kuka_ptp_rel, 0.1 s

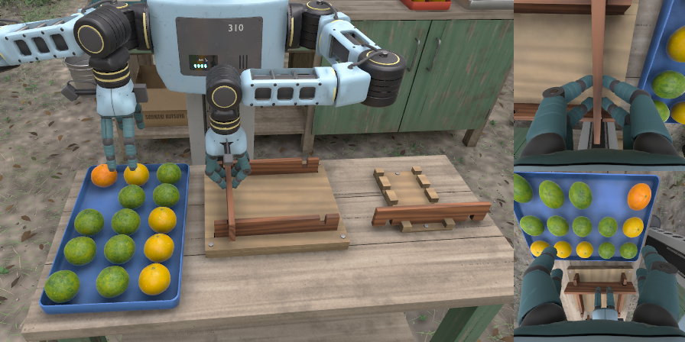R joints 97 57 -75 122 -76 105 67, 383 -192 203, 0 0 -100, -100 0 0, 112, tips 19 -66 131, 19 66 131, -19 66 131, -19 -66 131. L joints 90 20 -90 110 -90 91 1, 369 2 90, 0 2 -100, 1 -100 -2, 5, tips 19 9 131, 19 -13 131, -19 -13 131, -19 8 131. Torso joints 642. Base. Camera 1055 -17 692, -76 9 -65, 10 99 3

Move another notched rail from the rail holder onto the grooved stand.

L: PTP_REL {A1 -0.18, A2 0.02, A3 -0.19, A4 0.01, A5 -0.24, A6 -0.19, A7 -0.01}
L: GRIP(0.0)
